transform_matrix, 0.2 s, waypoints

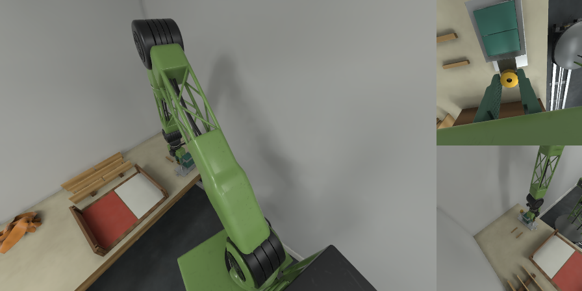R 720 50 107, 0 0 -100, -90 -43 0, 28. Camera 12 154 882, 63 -36 -69, -50 -87 0
matrix: 0.427 -0.904 0.001 0.720 -0.904 -0.427 0.000 0.050 0.000 -0.001 -1.000 0.107; gripper: 0.028

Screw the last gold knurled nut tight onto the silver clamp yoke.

matrix: 0.086 -0.996 0.001 0.719 -0.996 -0.086 0.000 0.051 0.000 -0.001 -1.000 0.107; gripper: 0.000
